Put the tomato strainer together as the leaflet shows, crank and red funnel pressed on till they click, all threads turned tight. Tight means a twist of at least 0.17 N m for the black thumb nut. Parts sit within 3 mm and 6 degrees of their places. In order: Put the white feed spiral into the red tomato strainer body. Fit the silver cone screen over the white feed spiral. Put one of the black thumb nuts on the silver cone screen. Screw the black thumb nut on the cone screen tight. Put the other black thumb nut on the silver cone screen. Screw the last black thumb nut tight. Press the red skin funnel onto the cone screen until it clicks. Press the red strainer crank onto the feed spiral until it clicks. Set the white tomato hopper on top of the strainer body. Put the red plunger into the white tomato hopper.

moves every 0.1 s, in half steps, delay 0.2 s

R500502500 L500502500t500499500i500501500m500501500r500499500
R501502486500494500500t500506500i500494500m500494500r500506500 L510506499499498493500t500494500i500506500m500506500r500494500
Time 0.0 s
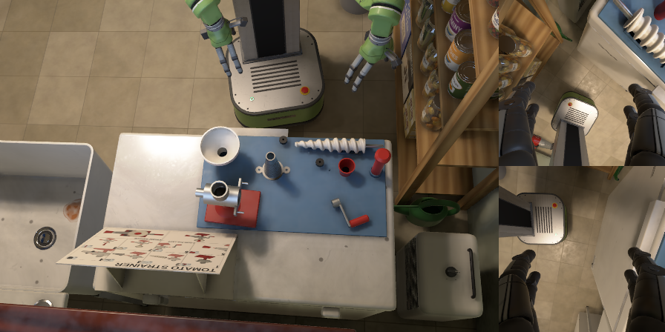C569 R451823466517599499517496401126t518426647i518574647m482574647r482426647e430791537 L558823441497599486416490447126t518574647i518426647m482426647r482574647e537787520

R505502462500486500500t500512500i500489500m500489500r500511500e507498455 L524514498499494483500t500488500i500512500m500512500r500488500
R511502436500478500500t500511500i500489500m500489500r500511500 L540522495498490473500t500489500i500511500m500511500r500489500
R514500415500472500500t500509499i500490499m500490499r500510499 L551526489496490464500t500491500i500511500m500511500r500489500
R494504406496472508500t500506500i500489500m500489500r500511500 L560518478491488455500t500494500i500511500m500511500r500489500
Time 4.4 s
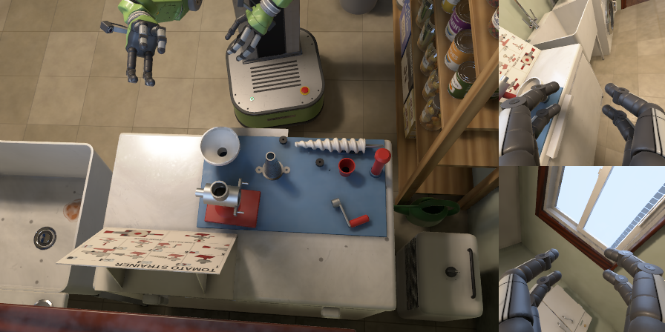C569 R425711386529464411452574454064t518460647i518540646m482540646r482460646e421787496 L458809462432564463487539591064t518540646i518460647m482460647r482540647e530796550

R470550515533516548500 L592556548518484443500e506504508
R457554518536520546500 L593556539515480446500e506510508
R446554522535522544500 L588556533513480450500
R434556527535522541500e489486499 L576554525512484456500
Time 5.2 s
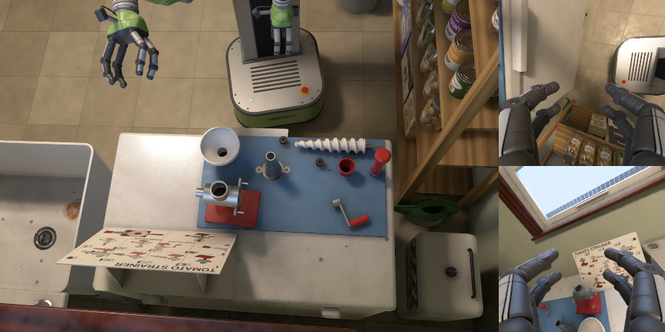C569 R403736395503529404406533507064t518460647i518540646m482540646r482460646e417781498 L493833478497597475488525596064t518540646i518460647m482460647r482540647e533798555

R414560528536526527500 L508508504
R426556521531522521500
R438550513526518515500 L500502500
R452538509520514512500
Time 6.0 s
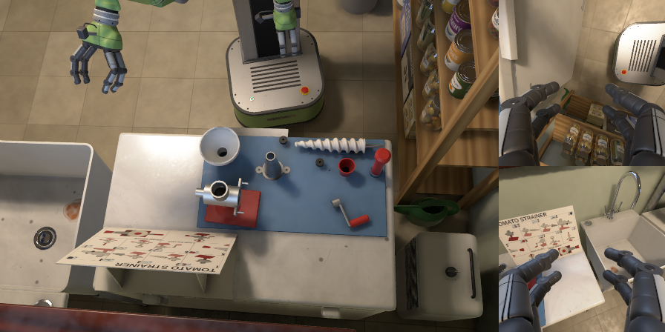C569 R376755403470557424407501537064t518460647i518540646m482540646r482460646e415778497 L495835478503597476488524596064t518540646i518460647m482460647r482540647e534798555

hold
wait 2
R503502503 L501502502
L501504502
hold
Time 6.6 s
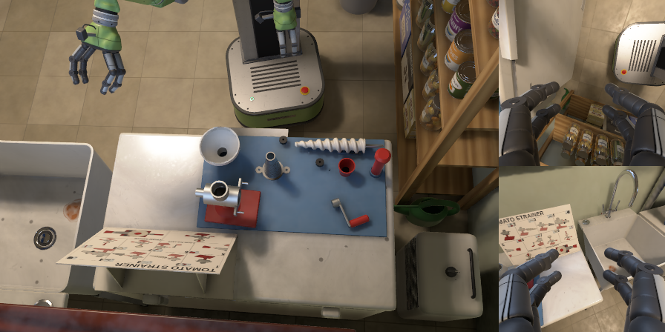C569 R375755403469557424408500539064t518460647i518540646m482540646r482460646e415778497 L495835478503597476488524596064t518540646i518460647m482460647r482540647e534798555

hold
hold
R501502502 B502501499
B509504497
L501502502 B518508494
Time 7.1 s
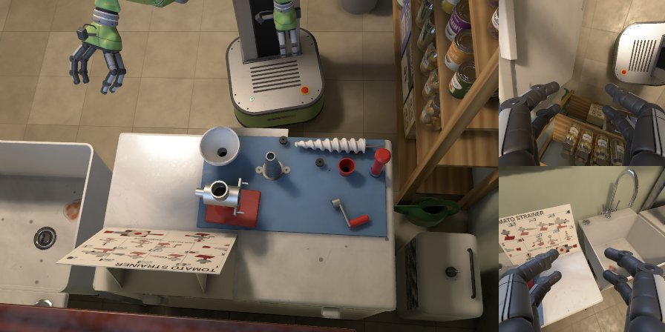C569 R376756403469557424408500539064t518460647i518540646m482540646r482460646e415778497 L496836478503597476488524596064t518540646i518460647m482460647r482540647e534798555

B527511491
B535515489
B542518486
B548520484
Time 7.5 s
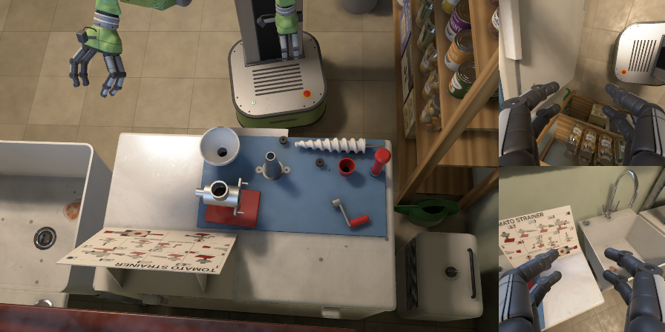C569 R376755400468557425408501540064t518460647i518540646m482540646r482460646e417779492 L497835473503597475490525596064t518540646i518460647m482460647r482540647e537798548

B553522482
B557524481
B559525480
B560525480
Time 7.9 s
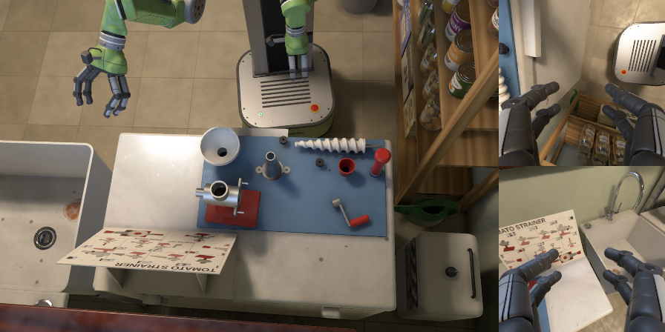C569 R380756385464557426410500544064t518460647i518540646m482540646r482460646e425779476 L504835453501597475494525597064t518540646i518460647m482460647r482540647e547798527

B560524480
B558523481
B554522482
B549521483
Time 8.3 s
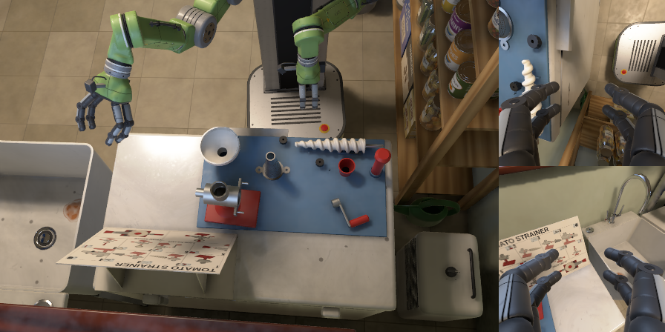C569 R384756367460557429413500549064t518460647i518540646m482540646r482460646e433779456 L512836428500597476499524597064t518540646i518460647m482460647r482540647e558798500

B543519485
B536516488
B528512491
B520508494
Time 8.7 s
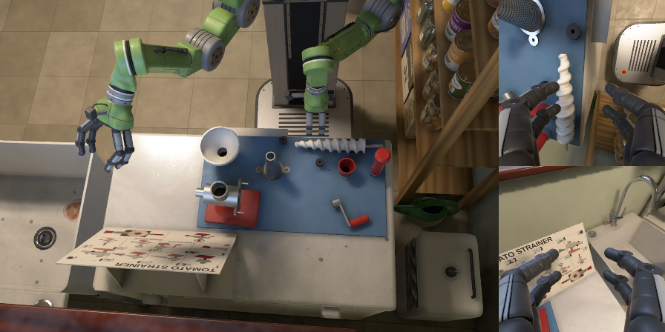C569 R385756352456558431416500554064t518460647i518540646m482540646r482460646e439778438 L516836406499597476504524597064t518540646i518460647m482460647r482540647e567798476

B510504496
hold
hold
hold
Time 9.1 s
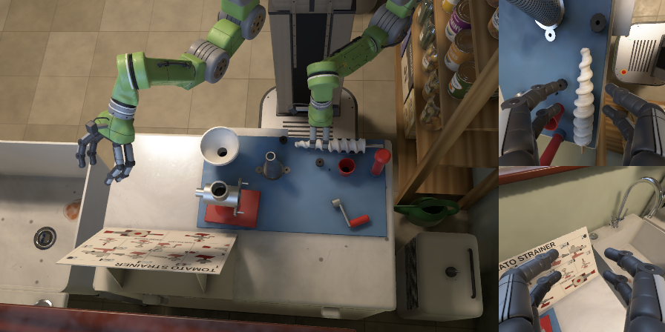C569 R386756345455558432417500555064t518460647i518540646m482540646r482460646e442778430 L518836397498597476506524597064t518540646i518460647m482460647r482540647e570798465

hold
hold
hold
hold
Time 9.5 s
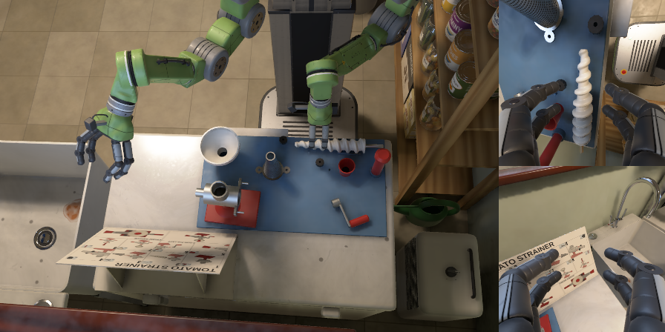C569 R385756346455557432417500555064t518460647i518540646m482540646r482460646e442778431 L517835398498597476506525597064t518540646i518460647m482460647r482540647e570798466

hold
L501500507t500498501i500502500m500502500r500498500
L501500510t500496500i500506499m500506499r500494499
L501500507500498500500t500499501i500502500m500502500r500498500
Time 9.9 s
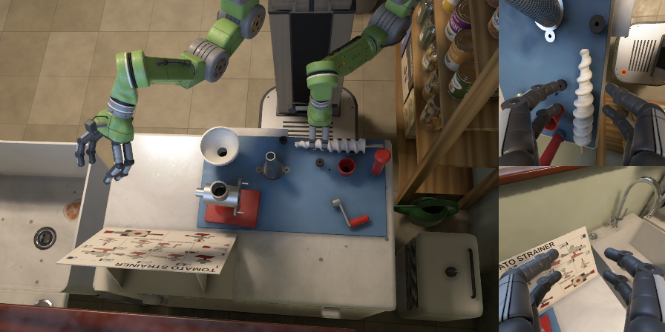C569 R385756346455557432417500555064t518460647i518540646m482540646r482460646e442778431 L517835397498597476506524597064t518540646i518460647m482460647r482540647e570798466

L501500504
Lt500501500
Lr500501500
L501504502
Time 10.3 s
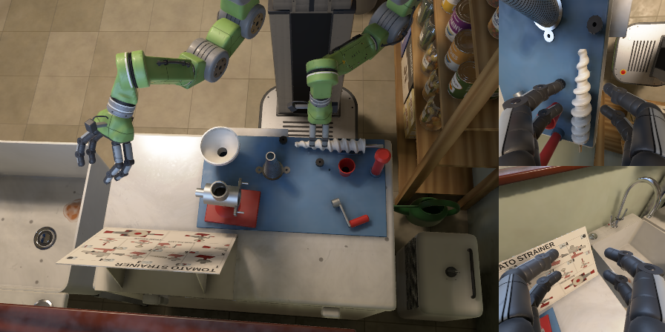C569 R386756346455557432417500555064t518460647i518540646m482540646r482460646e442778431 L518835399498597476506524597059t518538647i518463647m482463647r482537647e570798466

L502514499
L500526494500502500500
L502534493
L502536493
L502536493500500500500
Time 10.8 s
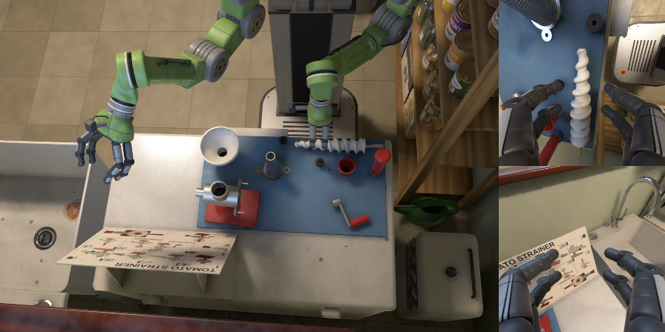C569 R386756346455557432417500555064t518460647i518540646m482540646r482460646e442778431 L518838398498597476506524597059t518538647i518462647m482462647r482538647e570799466

L501536492
L502532493
L500524494
L500518497
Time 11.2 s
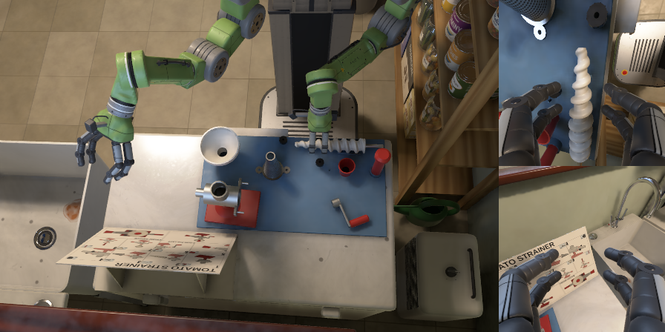C569 R386756346455557432417500555064t518460647i518540646m482540646r482460646e442778431 L518845396499597476506524597059t518538647i518462647m482462647r482538647e570801466

L500512500
L500508500
hold
hold
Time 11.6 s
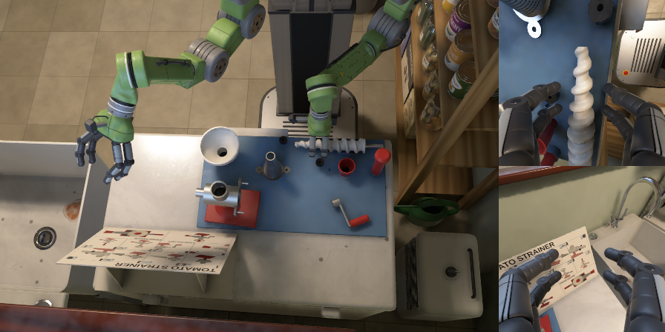C569 R386756346455557432417500555064t518460647i518540646m482540646r482460646e442778431 L518849395499597476506524597059t518538647i518462647m482462647r482538647e570802466

hold
Lt500494500i500506500m500506500r500494500
Lt500489500i500511500m500511500r500489500
Lt500488500i500512500m500512500r500488500
Lt500488500i500513500m500513500r500488500
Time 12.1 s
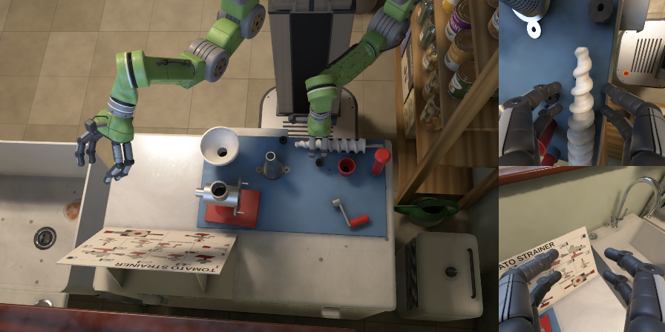C569 R386756346455557432417500555064t518460647i518540646m482540646r482460646e442778431 L518849395498597476506524597054t518535647i518465647m482465647r482535647e570802466

Lt500488500i500513500m500513500r500487500
Lt500498499i500504499m500504499r500496499
L501502502t500491496i500515494m500519493r500482493
Lt500480490i500531484m500535482r500466483
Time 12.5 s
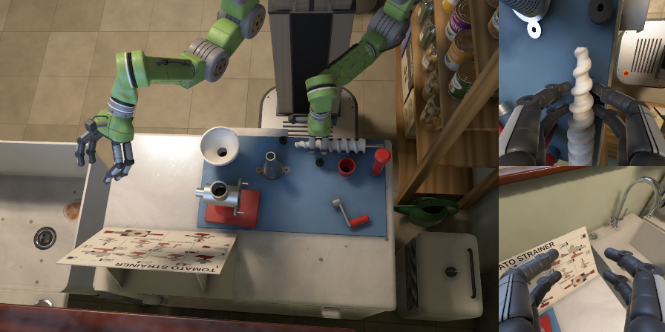C569 R386756346455557432417500555064t518460647i518540646m482540646r482460646e442778431 L518849395498597476506524597026t518521647i518479648m482475648r482525648e570802466

Lt500472485i500538477m500543475r500457475
Li500537479
Lt500475487r500458477
Lr500459478
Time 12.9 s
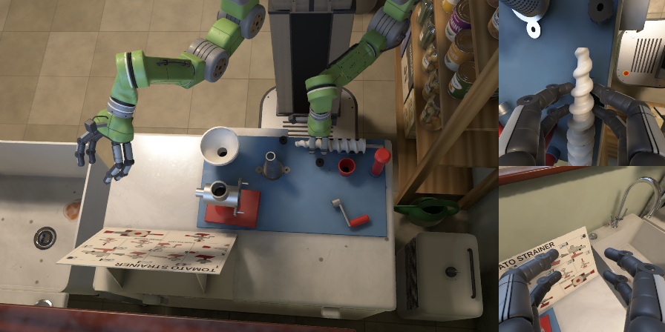C569 R385756346455557432417500555064t518460647i518540646m482540646r482460646e442778431 L518849395498597476507524597022t518519645i518481645m482477646r482523646e570802466

Lt500476488
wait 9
L501498502
L501494502
L501488502
L501480502
L501472502
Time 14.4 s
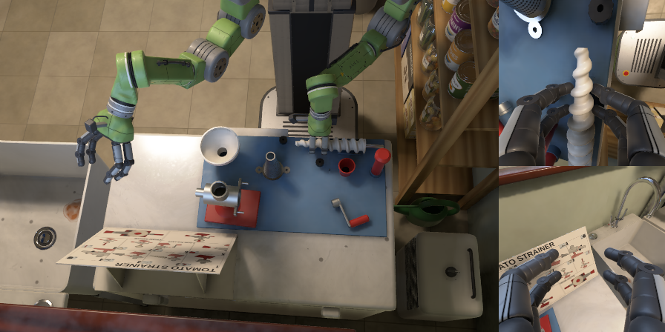C569 R386756346455557432417500555064t518460647i518540646m482540646r482460646e442778431 L518848395498597476506524597022t518519644i518481645m482477646r482523646e570802466

L500464500
L500466500
L500472500
L500482503
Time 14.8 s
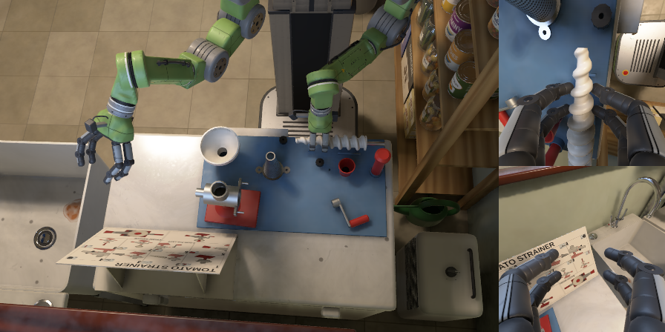C569 R386756346455557432417500555064t518460647i518540646m482540646r482460646e442778431 L518842395498597476506524597022t518519644i518481645m482477646r482523646e569800466

L501492502
hold
hold
hold
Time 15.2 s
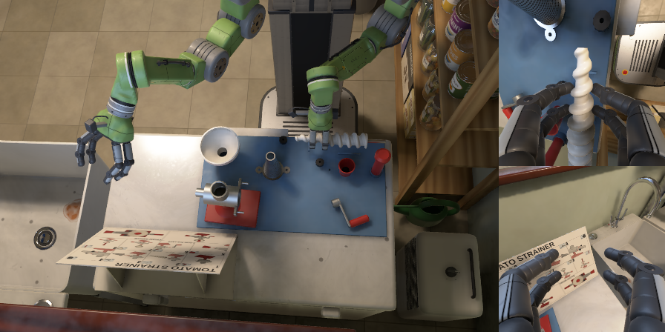C569 R386756346455557432417500555064t518460647i518540646m482540646r482460646e442778431 L518838395498597476506524597022t518519644i518481645m482477646r482523646e569799465

L506480513496500501500e511502509
L512454524488502505500
L518432534481504506500
L521422537477506507500
L523420533474518503500
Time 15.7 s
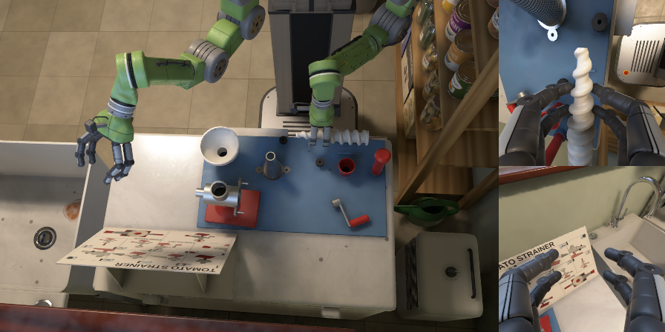C569 R385756346455558432417500555064t518460647i518540646m482540646r482460646e441779430 L519834397496596472506528596022t518519644i518481645m482477646r482523646e571799468

L521428522472530498500t500476489m500543475
L515450506473536489500
L510472494476540484500
L506484485477540482500
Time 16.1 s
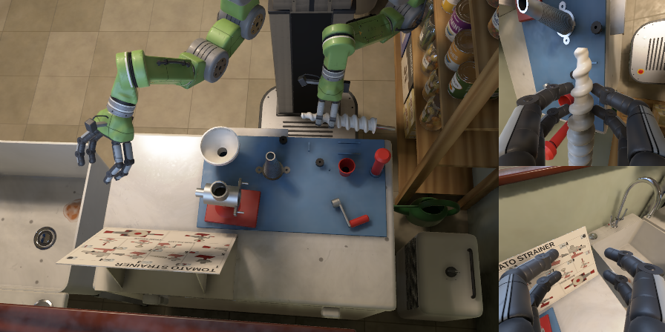C569 R386756346455557432417500555064t518460647i518540646m482540646r482460646e441779430 L523817403489589456517545587022t518519644i518481645m482477646r482523646e583796475

L506488482479540481500
L504490481480540480500
L503490479479540478500
L501490476479540476500
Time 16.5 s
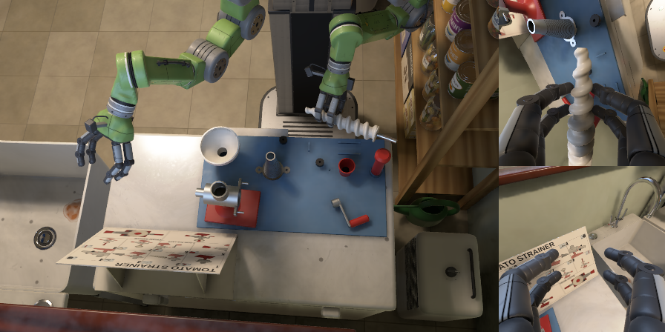C569 R386756346455557432417500555064t518460647i518540646m482540646r482460646e441779430 L524812400484582446546555570022t518519645i518481645m482477646r482523646e585799477

L501492476481538474500
L501494473481536474500
L500494472480536473500
L498494473481536471500
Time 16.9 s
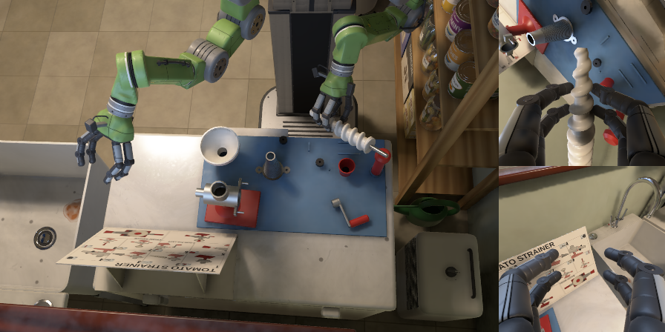C569 R386756346455557432417500555064t518460647i518540646m482540646r482460646e441779430 L524810395481577440572553545022t518519645i518481645m482477646r482523646e584802479

L498494473481536471500
L498494473480534470500
L500494472480534470500
L499494474479534468500
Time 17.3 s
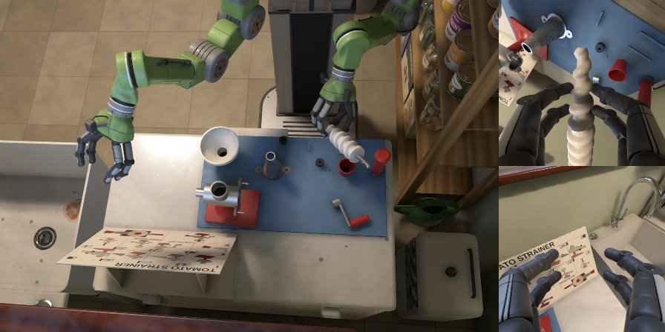C569 R386756346455557432417500555064t518460647i518540646m482540646r482460646e441779430 L524808389479573435590541517022t518519645i518481645m482477646r482523645e580805478

L499492474479532468500
L499494474479530468500
L500494472479530468500
L500494472479530466500
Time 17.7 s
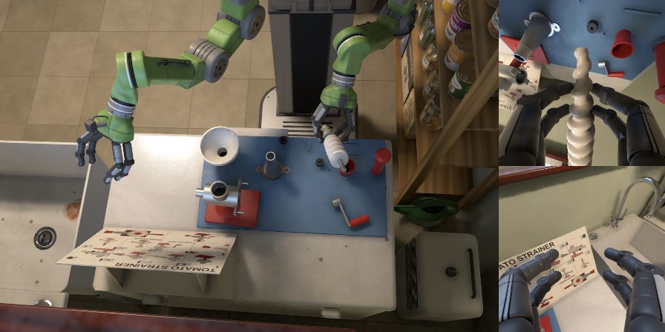C569 R386756346455557432417500555064t518460647i518540646m482540646r482460646e441779430 L523807382478568430597520489022t518519645i518481645m482477646r482523645e577807476

L499494474479530466500
L498494476479528466500
L499494474479528466500
L499494474479526466500
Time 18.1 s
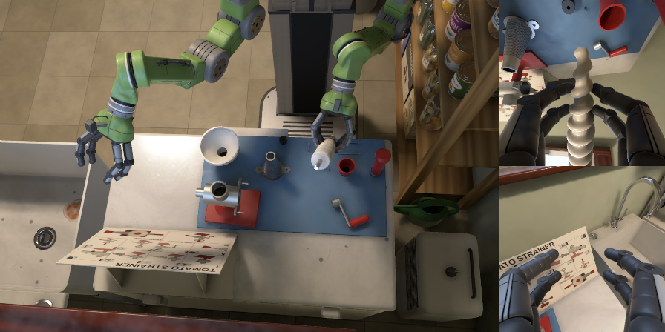C569 R386756346455557432417500555064t518460647i518540646m482540646r482460646e441779430 L523805376478562425594493466022t518519645i518481645m482477646r482523645e575810474

L499494474479526463500
L498494473479526463500
L498496473479526463500
L497496471482524463500
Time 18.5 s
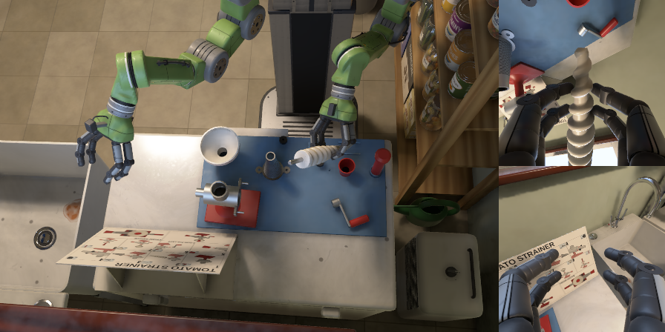C569 R386756346455557432417500555064t518460647i518540646m482540646r482460646e441779430 L523804370478557421580464452022t518519645i518481645m482477646r482523645e573811473

L495496470483522462500t500477489m500543473
L496496467482522460500
L494498465484522459500
L493500464486522459500i500536480m500543475
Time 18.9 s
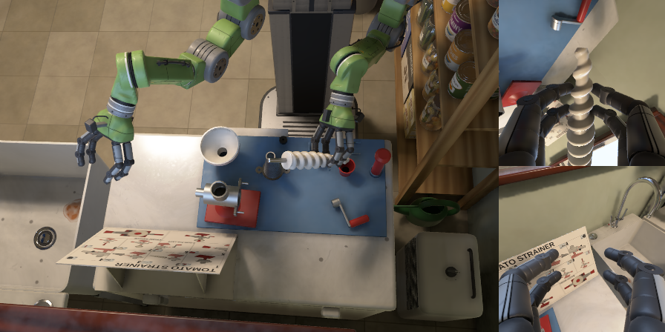C569 R386756346455557432417500555064t518460647i518540646m482540646r482460646e441779430 L522802363479552417556437446022t518519645i518481645m482477646r482523645e570813469

L492504462486522459500
L491516458491522458500
L487532453496520459500
L479562444507516465500
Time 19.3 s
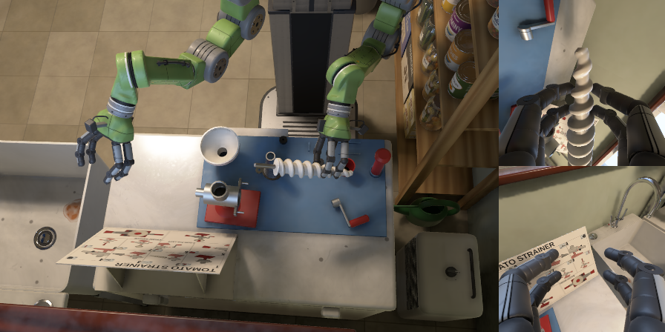C569 R386756346455557432417500555064t518460647i518540646m482540646r482460646e441779430 L520802355481550415525419447022t518519645i518481645m482477646r482523645e566814463

L472588442515512471500
L456588454517506480500
L441568471517502489500
L433538491
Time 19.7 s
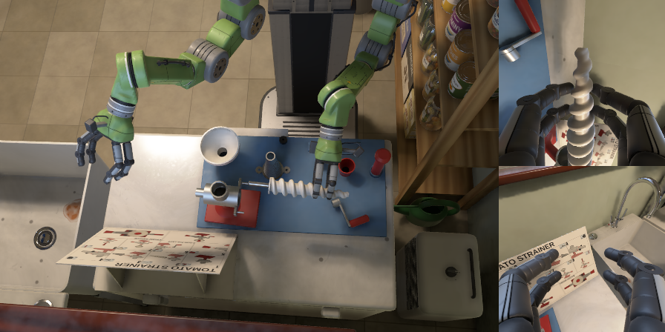C569 R386756346455557432417500555064t518460647i518540646m482540646r482460646e441779430 L516815344485558420496418442022t518519645i518481645m482477646r482523645e560815453

L433514507504500499500
L445500512
L462498508
L481500506
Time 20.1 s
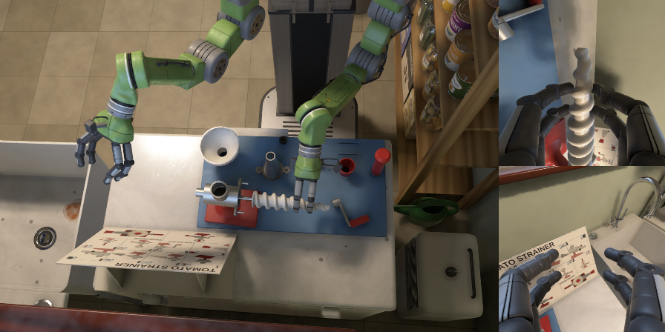C569 R385756346455557432417500555064t518460647i518540646m482540646r482460646e441779430 L503824340488564424491423436022t518519645i518481645m482477646r482523645e553814445

L495500504500502503500
hold
L503500503500500503500
hold
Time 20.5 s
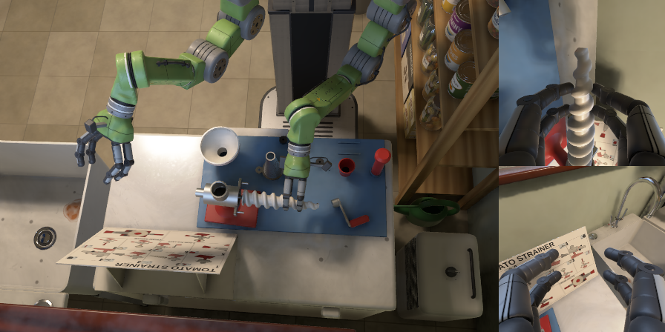C569 R385756346455557432417500555064t518460647i518540646m482540646r482460646e441779430 L498824341488564425490424436022t518519645i518481645m482477646r482523645e551813444

hold
hold
L500498500
L496498501
L493500504
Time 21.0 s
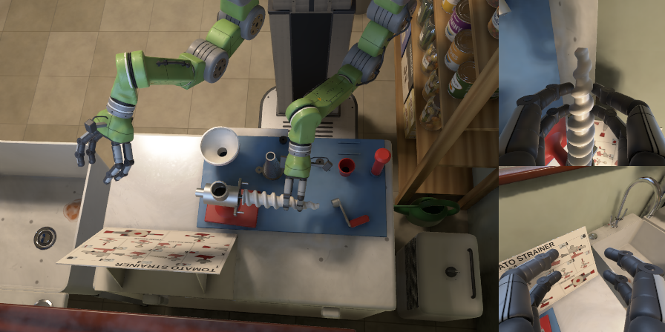C569 R385756346455557432417500555064t518460647i518540646m482540646r482460646e441779430 L498824341487564425491423436022t518519645i518481645m482477646r482523645e551813444

L491500505
L490500503
L490500503
L491502505
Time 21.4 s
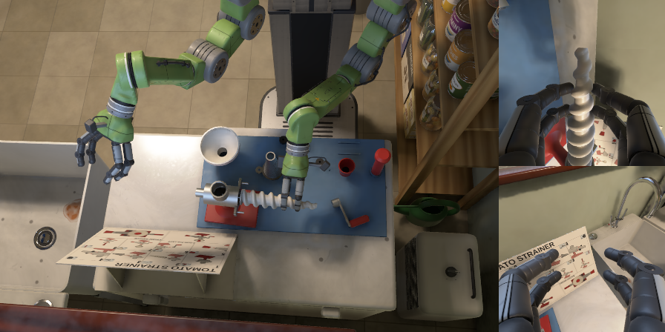C569 R385756346455557432417500555064t518460647i518540646m482540646r482460646e441779430 L496824341487564424491423436022t518519645i518481645m482477646r482523645e550813443

L491500505
L491500502
L494500502
hold
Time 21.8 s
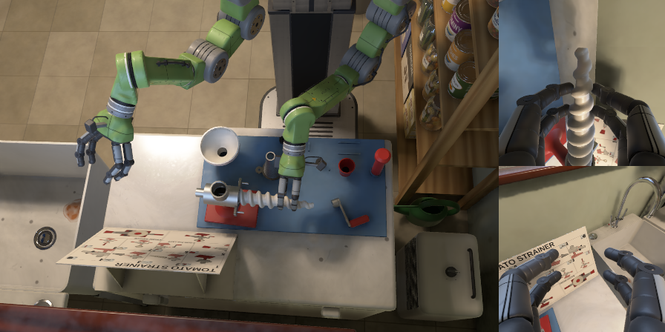C569 R385756346455557432417500555064t518460647i518540646m482540646r482460646e441779430 L494824342487564425491423436022t518519645i518481645m482477646r482523645e549813443

hold
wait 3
L503498503
hold
hold
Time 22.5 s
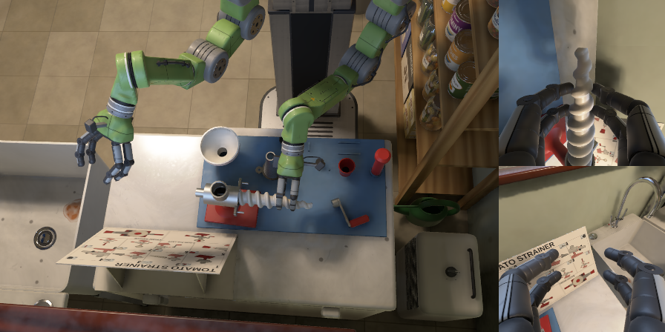C569 R385756346455557432417500555064t518460647i518540646m482540646r482460646e441779430 L493824342487564425491423436022t518519645i518481645m482477646r482523645e549813442

hold
Lt500477490m500543474
L498500501
L488500505
L477500507
L472500508
L471500506
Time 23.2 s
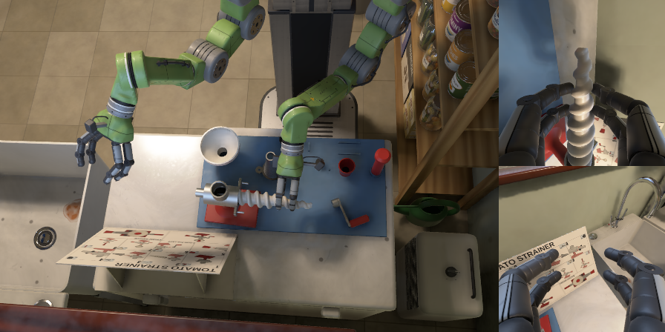C569 R385756346455557432417500555064t518460647i518540646m482540646r482460646e441779430 L492824342487564424491423436022t518519645i518481645m482477646r482523645e548813442

L473500505
L474500506
L484498506
hold
